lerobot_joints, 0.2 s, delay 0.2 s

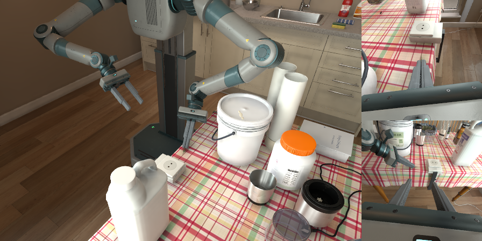R joints 66 22 -101 116 32 -30 -145, 453 182 156, 12 84 -54, 99 -14 0, 60. L joints 46 70 -116 128 -26 -75 -57, 424 433 17, 74 22 -63, 28 -96 0, 1. Torso joints 761. Camera 1093 853 736, -67 -45 -59, -55 83 0
{"right_j1.pos": 65.8, "right_j2.pos": 21.6, "right_j3.pos": -100.9, "right_j4.pos": 116.2, "right_j5.pos": 31.8, "right_j6.pos": -29.8, "right_j7.pos": -145.0, "right_grip.pos": 47, "left_j1.pos": 46.3, "left_j2.pos": 70.3, "left_j3.pos": -115.8, "left_j4.pos": 127.8, "left_j5.pos": -25.7, "left_j6.pos": -75.3, "left_j7.pos": -56.9, "left_grip.pos": 1, "t1.pos": 760.7}

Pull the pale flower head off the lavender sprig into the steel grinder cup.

{"right_j1.pos": 65.8, "right_j2.pos": 21.7, "right_j3.pos": -100.8, "right_j4.pos": 116.3, "right_j5.pos": 31.8, "right_j6.pos": -29.9, "right_j7.pos": -145.0, "right_grip.pos": 47, "left_j1.pos": 47.3, "left_j2.pos": 71.8, "left_j3.pos": -115.3, "left_j4.pos": 130.1, "left_j5.pos": -24.5, "left_j6.pos": -75.3, "left_j7.pos": -58.6, "left_grip.pos": 0, "t1.pos": 760.4}
